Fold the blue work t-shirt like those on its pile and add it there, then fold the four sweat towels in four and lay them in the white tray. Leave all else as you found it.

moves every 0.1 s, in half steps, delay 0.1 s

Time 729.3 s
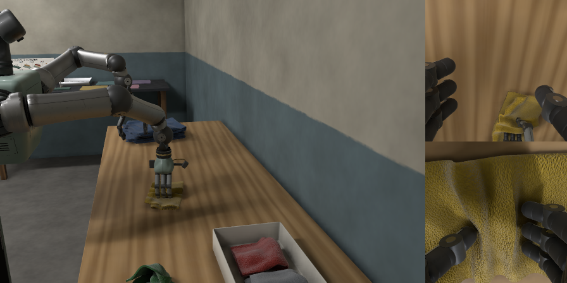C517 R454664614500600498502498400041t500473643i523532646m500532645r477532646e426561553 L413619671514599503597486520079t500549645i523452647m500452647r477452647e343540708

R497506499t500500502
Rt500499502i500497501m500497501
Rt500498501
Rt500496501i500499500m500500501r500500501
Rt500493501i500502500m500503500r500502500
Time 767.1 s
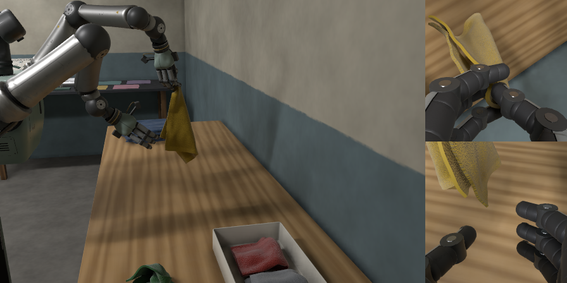C517 R442608608570561536545500411040t500471644i523528647m500528646r477528647e417515535 L463560631522592534530461587000t500504645i523503644m500486648r477503644e376495632

hold
hold
hold
R501502497502500499500t500501500i500498500m500499500r500498500
R503504498502498496500t500504500i500496500m500496500r500496500
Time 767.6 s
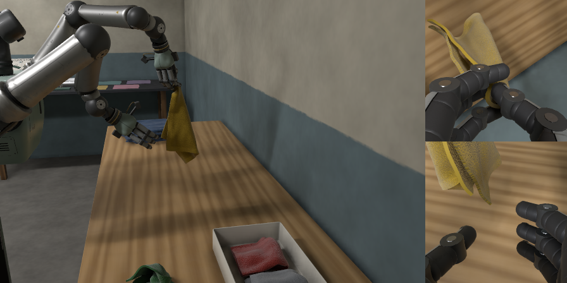C517 R442608608570561536545500411040t500471644i523528647m500528646r477528647e417515535 L463560631522592534530461587000t500504645i523503644m500486648r477503644e376495632

R507506496501496494500i500498500m500498500r500498500
R509508496503496493500t500500501m500500501
R515512497505496492500t500501500i500498500m500498500r500498500
R519514500506494491500t500505499i500497500r500497500
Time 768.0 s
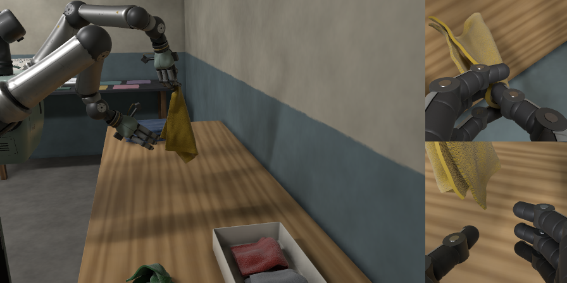C517 R444609608572558538547500412035t500473645i523526647m500526646r477526646e419517534 L463560631522592534530461587000t500504645i523503644m500486648r477503644e376495632

R519514504506494491500t500501500i500499500m500499500r500499500
R518516505506494491500t500503500i500499500m500498500r500499500
R520516509505494490500t500499500i500501500m500499500 L497500499
R519514511506494491500t500499500
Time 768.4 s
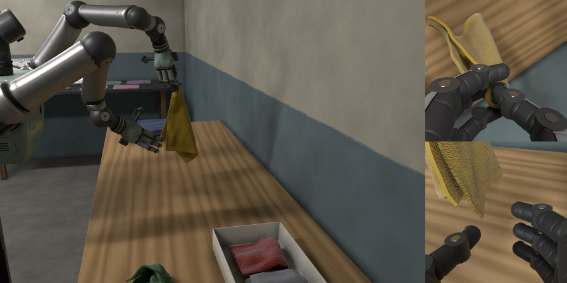C517 R448612609573552544551500414032t500475645i523524646m500525646r477524646e422521533 L463560631522592534530461587000t500504645i523503644m500486648r477503644e376495632

R518512512506494491500
R514510510505494492500
R510508508504496495500
R508504505r500501500
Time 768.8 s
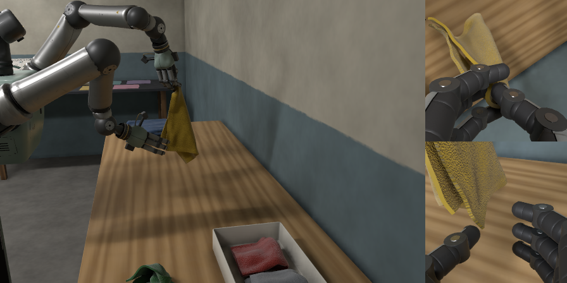C517 R453615611575545549555500416032t500474645i523524647m500524646r477523646e425526531 L463560631522592534530461587000t500504645i523503644m500486648r477503644e376495632

R504502502
hold
hold
R495502503500498500500t500501500i500499500m500499500r500499500
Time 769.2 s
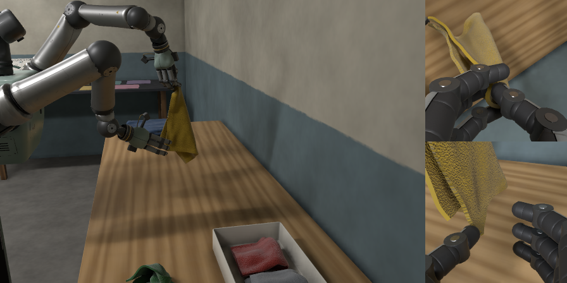C517 R454615612575544550555500417032t500474645i523524647m500524646r477524646e425526531 L463560631522592534530461587000t500504645i523503644m500486648r477503644e376495632

R494504509500496500500t500502500
R494504513500496500500t500501500
R497506514498496501500t500503500i500498500m500498500r500498500
R503508515498496501500t500500501i500499500m500499500r500499500
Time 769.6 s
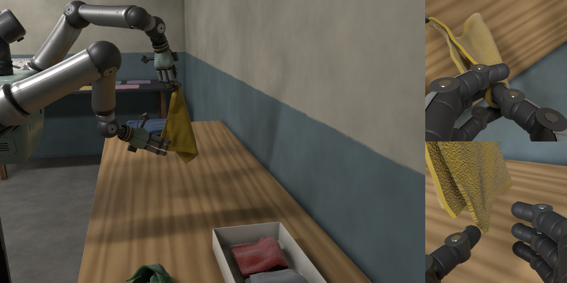C517 R453616614574544551557500418030t500475645i523524646m500523646r477523646e426527531 L463560630522592534530461587000t500504645i523503644m500486648r477503644e376495632

R508508516500496500500m500500501
R513508516t500499500m500501500
R517508515
R517506511
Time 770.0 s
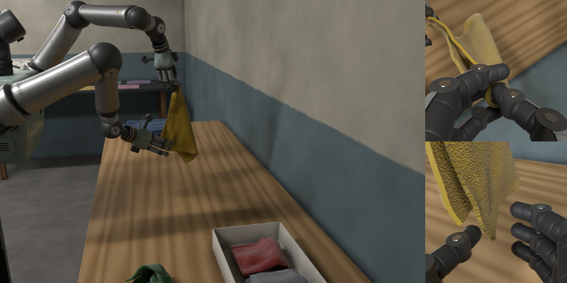C517 R455618618572545553559500419029t500476645i523523646m500523647r477523646e426528532 L463560631522592534530461587000t500504645i523503644m500486648r477503644e376495632

R515504505
R511502502
R508500502
R504500500
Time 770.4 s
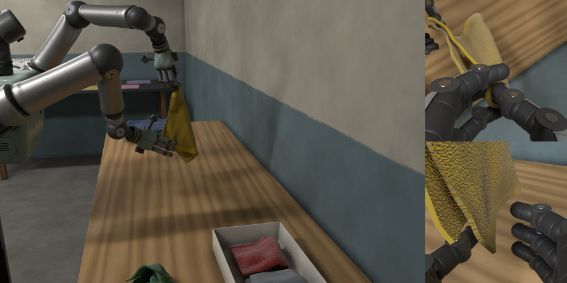C517 R459619619572545553559500419030t500475645i523523646m500523646r477523646e426529532 L463560631522592534530461587000t500504645i523503644m500486648r477503644e376495632

hold
hold
hold
hold
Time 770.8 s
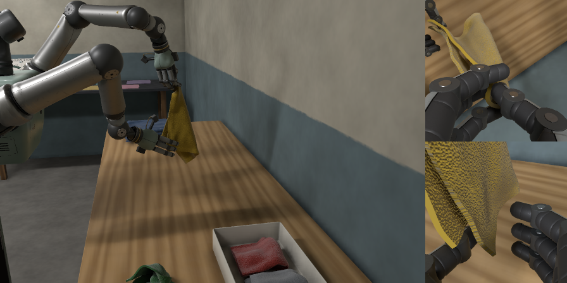C517 R460619619572545553559500419030t500475645i523523646m500523646r477523646e426529531 L463560631522592534530461587000t500504645i523503644m500486648r477503644e376495632

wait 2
R497500502t500502500i500498500m500498500r500498500
R499500506i500499500m500499500r500499500
R499500506t500506498i500497499m500497499r500497499
R497502507t500502500i500498500m500498500r500498500
Rt500504500i500496500m500496500r500496500
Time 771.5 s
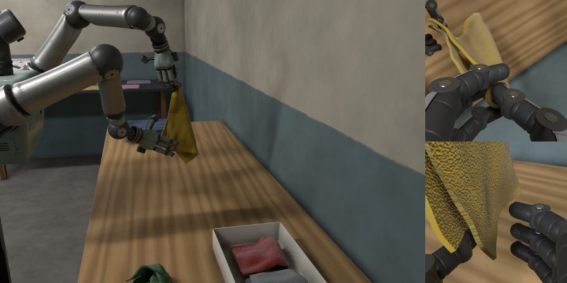C517 R460619620572545553559500419026t500478644i523521646m500522646r477521646e426529532 L463560631522592534530461587000t500504645i523503644m500486648r477503644e376495632

R495500503t500503501
R495498503i500496500m500496500r500496500
R495500503t500504500i500496500m500496500r500496500
Rt500504500i500496500m500496500r500496500
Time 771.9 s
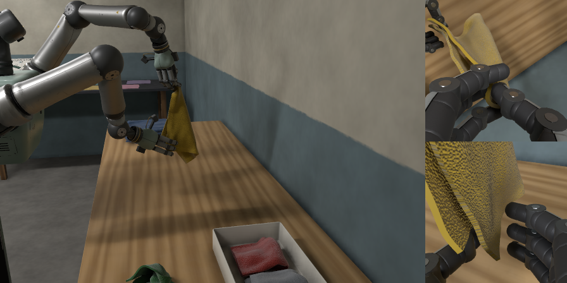C517 R460619621572545553559500419019t500481645i523518646m500518646r477517646e426529533 L463560631522592534530461587000t500504645i523503644m500486648r477503644e376495632

Rt500505500i500496500m500496500r500496500
Rt500504500i500496500m500496500r500496500
Rt500504500i500496500m500496500r500496500
Rt500504500i500496500m500496500r500496500
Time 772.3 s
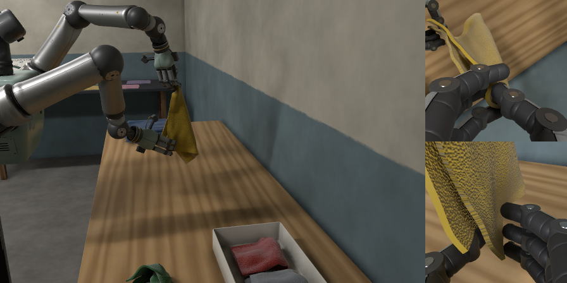C517 R459619622572545553559500419010t500486645i523513646m500513646r477513646e426530533 L463560631522592534530461587000t500504645i523503644m500486648r477503644e376495632

Rt500504500i500496500m500496500r500496500
Rt500504500i500496500m500496500r500496500
Rt500505500i500495500m500495500r500496500
Rt500505500i500495500m500495500r500496500
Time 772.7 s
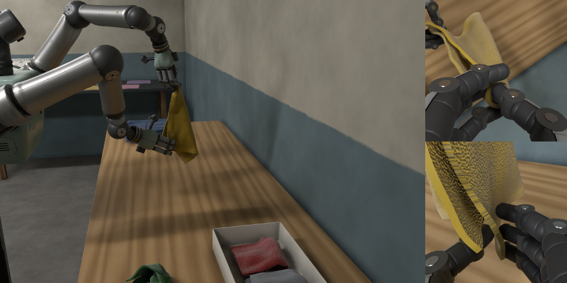C517 R459619622572545553559500419003t500489645i523508646m500510647r477508646e426530533 L463560631522592534530461587000t500504645i523503644m500486648r477503644e376495632

Rt500506499i500495500m500494499r500495500
Rt500502499i500495500m500498499r500495500
Ri500496500r500495500
Rt500509497i500498499m500493498r500498499
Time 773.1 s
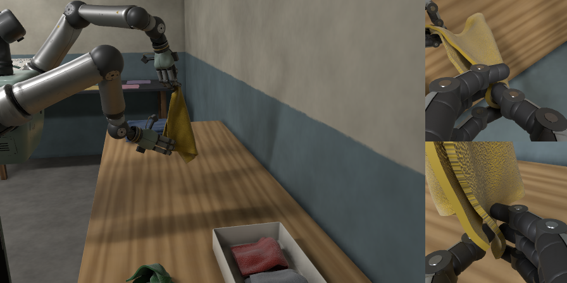C517 R459619622572545553559500419002t500490646i523503647m500510648r477503647e426530533 L463560631522592534530461587000t500504645i523503644m500486648r477503644e376495632

Rt500515493i500496497m500490496r500497497
Rt500518491i500494496m500488495r500495496
hold
Rr500498499
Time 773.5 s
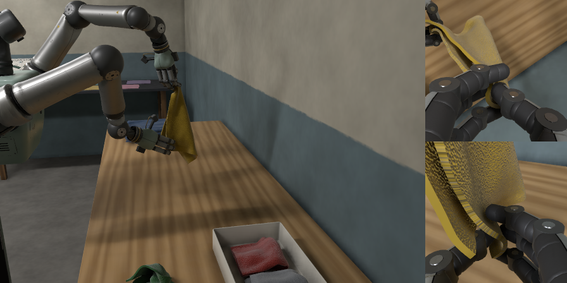C517 R459619622572545553559500419001t500492645i523499645m500510648r477499644e426530533 L463560631522592534530461587000t500504645i523503644m500486648r477503644e376495632

Rt500516492i500498499
hold
hold
hold
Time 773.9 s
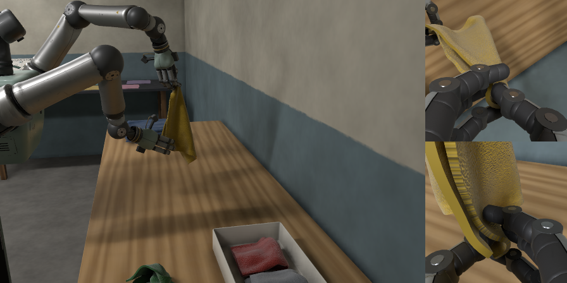C517 R459619622572545553559500419000t500493645i523497644m500511648r477497643e426530533 L463560631522592534530461587000t500504645i523503644m500486648r477503644e376495632

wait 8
R497498495498500501500 L496500500
R496496491 L492502503499498498500
R495496484499502503500 L489502505496496498500
R493496478498502504500 L487504506496494498500
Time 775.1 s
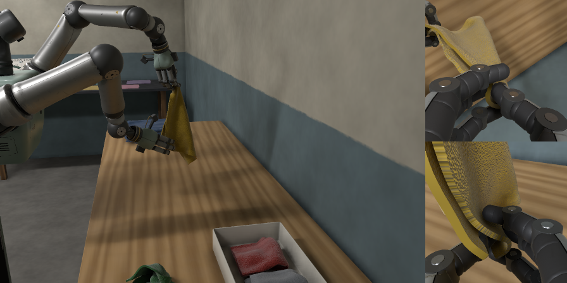C517 R459619620572546552559500419000t500494645i523497643m500512648r477497643e426529532 L462560631522592533529461588000t500504645i523503644m500486648r477503644e376495633

R493494474496502505500 L484506505494494499500
R492490469496502505500 L480508506493492497500
R489488464494502506500 L477510508493490497500
R488486463495502508500 L476512511491490497500
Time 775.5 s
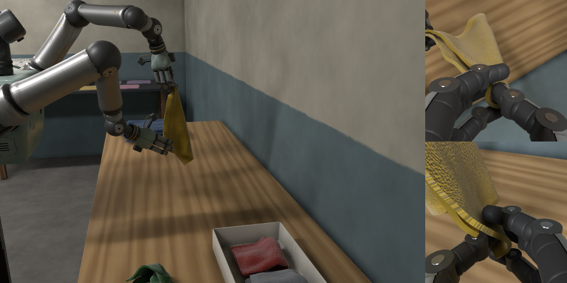C517 R458617614571550550558500418000t500494645i523496643m500512648r477497643e426526528 L459562633522593531523465591000t500504645i523503644m500486648r477503644e374494638

R487484461495502508500e491472468 L475514509491490497500m500515495
R489484462494502509500e488472470 L475516509491490497500
R489482462494502509500 L474518507491490497500
R488482463495502508500 L474518505492488498500
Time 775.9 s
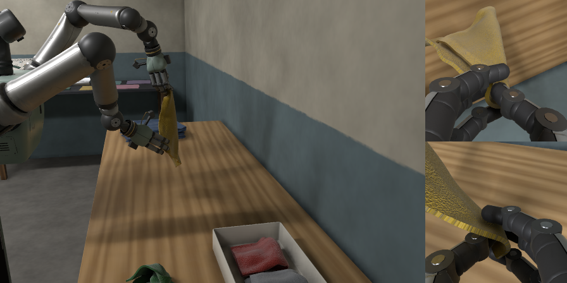C517 R455614606568556547556500417000t500494645i523496643m500512648r477497643e424521521 L454565635522594526515470594000t500503645i523503644m500486648r477503644e371494647

R488480463495504508500 L474518505492488498500
R489480464494504509500 L476520504491490497500
R488480467494502509500 L476520504491490497500
R488478470495502508500 L474520505491490497500
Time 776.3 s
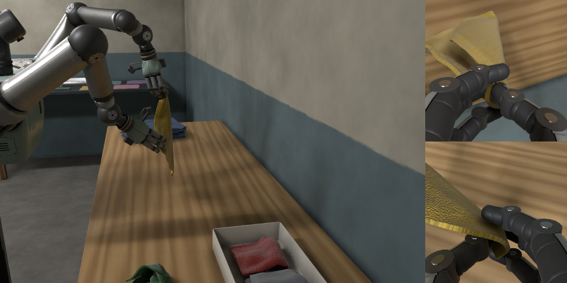C517 R453610598565562543555501416000t500494645i523496643m500512648r477497643e422516513 L449569636522595521507477597000t500503645i523503644m500486648r477503644e368496656

R488478470495502508500 L475522502491490497500
R487478468494502509500 L476522499492488498500
R488476470493504507500 L476524499492488498500e487508525
R487474473495504508500 L476524496492490495500
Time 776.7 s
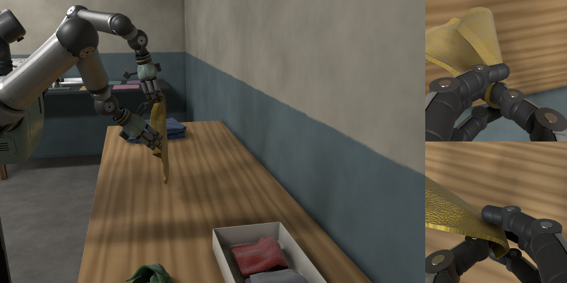C517 R451605591562568539553501415000t500494645i523496643m500512648r477497643e418511505 L444574636523596517498483599000t500503645i523503644m500486648r477503644e366498664

R487474473495502508500 L476524496492490495500
R487474473495502508500 L476524496491490497500
R486476475494502509500e476478477 L478526495492490498500
R488474477494504509500 L478526495492490498500
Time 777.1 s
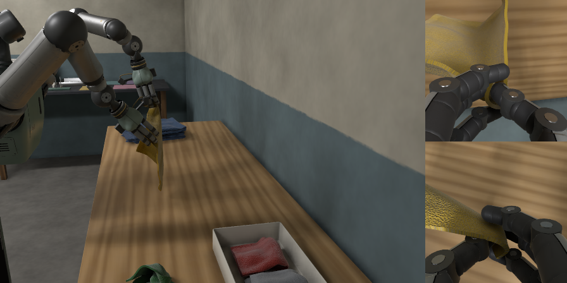C517 R448600585558573536551501414000t500494645i523496643m500512648r477497643e414508498 L439579636524596513490489599000t500503645i523503644m500486648r477503644e363501670

R486472478495504508500 L476526492491490497500
R486472478495502508500 L477526491491490497500
R488476482494502506500 L479524490492490498500
R489478486494502506500 L483522492493490497500
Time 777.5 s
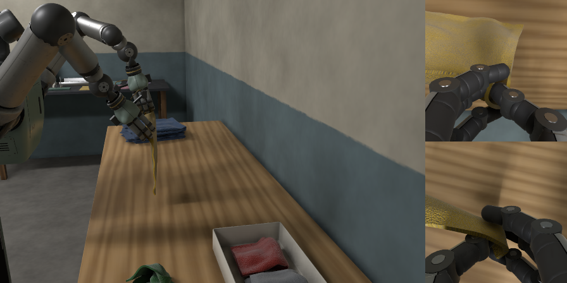C517 R445594580555578532550500413000t500494645i523496643m500512648r477497643e408504493 L435585634526596509482496598000t500503645i523503644m500486648r477503644e362504676

R491482489496502505500 L486518493493492497500
R492484491498502504500 L487514492
R493490493498500504500 L491510494497496499500
R494492494 L492508495
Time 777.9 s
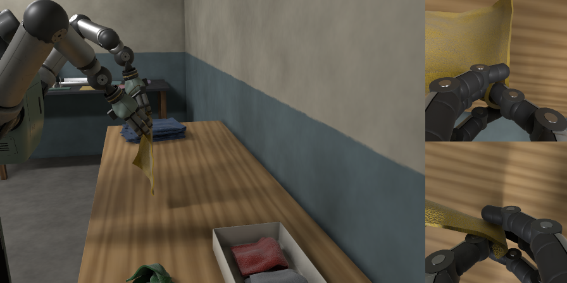C517 R443590578552580529548500412000t500494645i523496643m500512648r477497643e405502490 L432589633527596506477500597000t500503645i523503644m500486648r477503644e361506680

L495504496499498498500
L497502499
hold
hold
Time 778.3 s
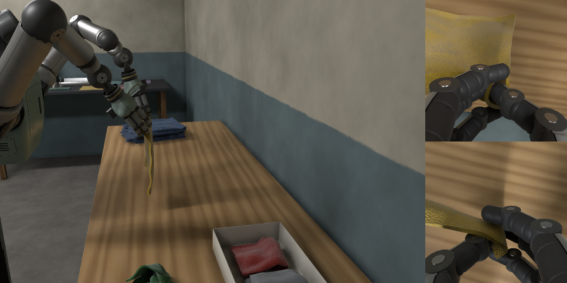C517 R443589577552581528549500413000t500494645i523496643m500512648r477497643e405501489 L432590632527596506476501597000t500503645i523503644m500486648r477503644e361507680

hold
hold
hold
hold
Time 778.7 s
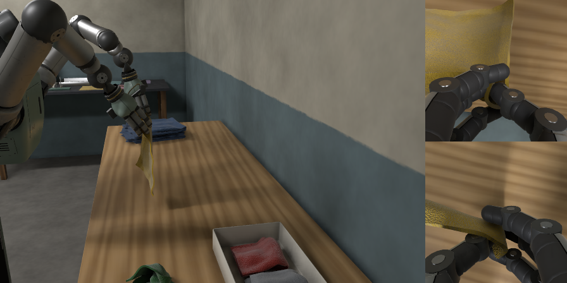C517 R443589577552581528549500413000t500494645i523496643m500512648r477497643e405501489 L432590632527596506476501597000t500503645i523503644m500486648r477503644e361507680

hold
hold
hold
hold
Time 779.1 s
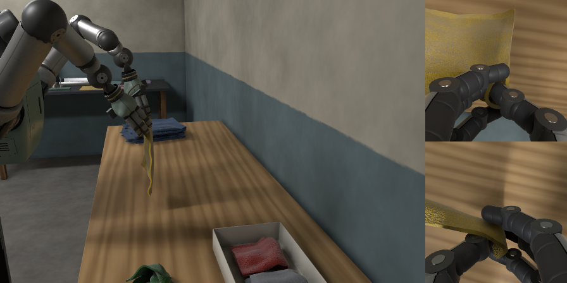C517 R443589577552581528549500413000t500494645i523496643m500512648r477497643e405501489 L432590632527596506476501597000t500503645i523503644m500486648r477503644e361507680

hold
hold
hold
hold
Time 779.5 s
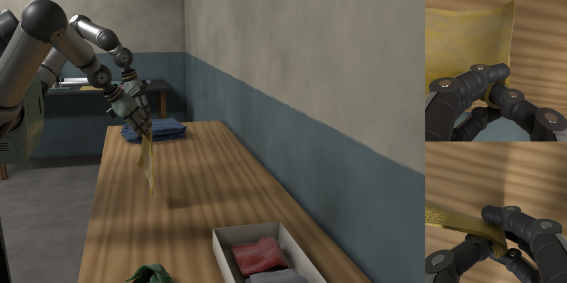C517 R443589577552581528549500413000t500494645i523496643m500512648r477497643e405501489 L432590632527596506476501597000t500503645i523503644m500486648r477503644e361507680

hold
hold
hold
hold
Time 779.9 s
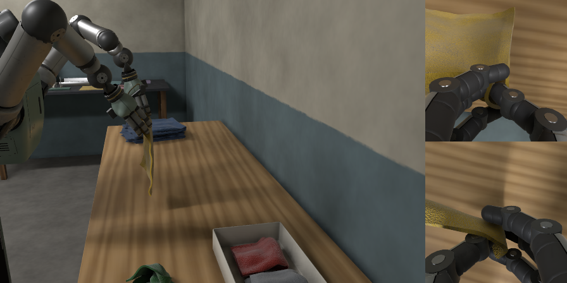C517 R443589577552581528549500413000t500494645i523496643m500512648r477497643e405501489 L432590632527596506476501597000t500503645i523503644m500486648r477503644e361507680

hold
hold
hold
hold
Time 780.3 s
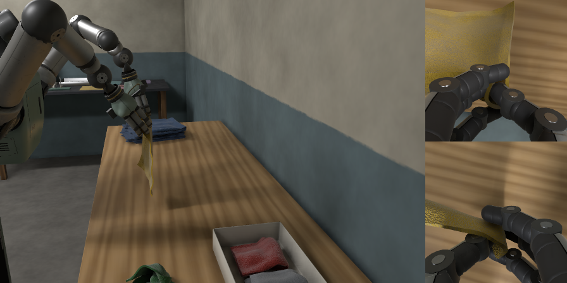C517 R443589577552581528549500413000t500494645i523496643m500512648r477497643e405501489 L432590632527596506476501597000t500503645i523503644m500486648r477503644e361507680

hold
hold
hold
hold
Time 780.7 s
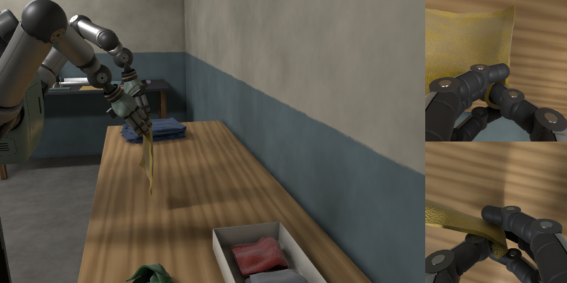C517 R443589577552581528549500413000t500494645i523496643m500512648r477497643e405501489 L432590632527596506476501597000t500503645i523503644m500486648r477503644e361507680

hold
R496506498500502500500 L497506499
R496514498 L494514499
R496522498499502503500 L494522499499500503500
R496530498 L496530500
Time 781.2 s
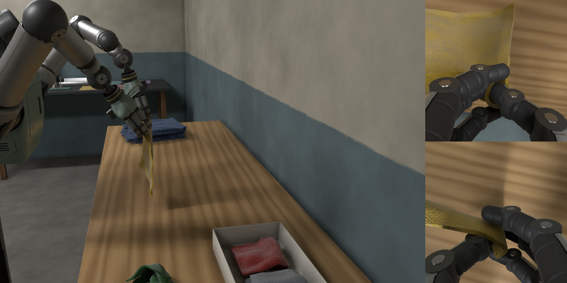C517 R443591577552581528548500412000t500494645i523496643m500512648r477497643e405502490 L432591632527596506476501597000t500503645i523503644m500486648r477503644e362508681

R498538497499502503500 L498538501499500503500e513510501
R501542497 L498542501e514512500
R503544498 L503544501e520516501
R507546500 L508544502e523518502
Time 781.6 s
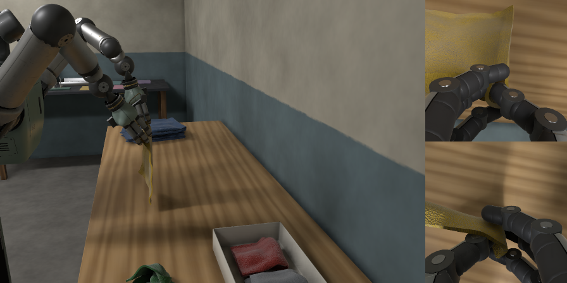C517 R443599577550582527547500412000t500494645i523496643m500512648r477497643e409505493 L431599632525597506476501597000t500503645i523503644m500486648r477503644e365510681

R511544502 L511542502e523518499
R514540503 L514540503
R518536502 L519536504
R522536505e519520514 L524534504
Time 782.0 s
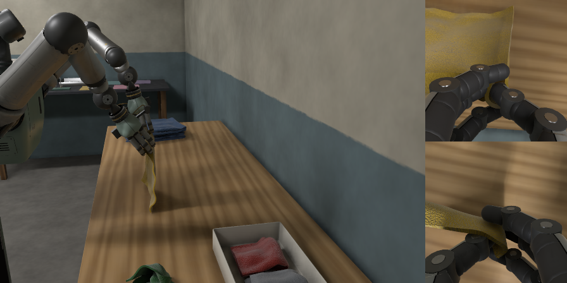C517 R446608577550582527547500412000t500494645i523496643m500512648r477497643e415509496 L434608633525597505476501597000t500503645i523503644m500486648r477503644e370514681

R528534506 L528532506
R529532505 L532532508
R533530507 L533532507
R535532506 L533530507
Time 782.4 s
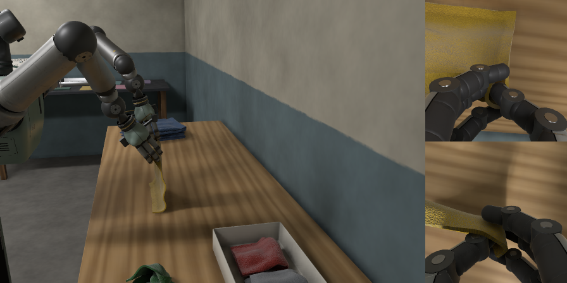C517 R452616579550582527547500412000t500495645i523496643m500512648r477497643e419514499 L441616634525597505476501597000t500503645i523503644m500486648r477503644e375519680

R533530507 L533528507
R532528505 L530528506e523514488
R531528504 L532528508e522514486
R532528505e521536503 L533528507e524520489
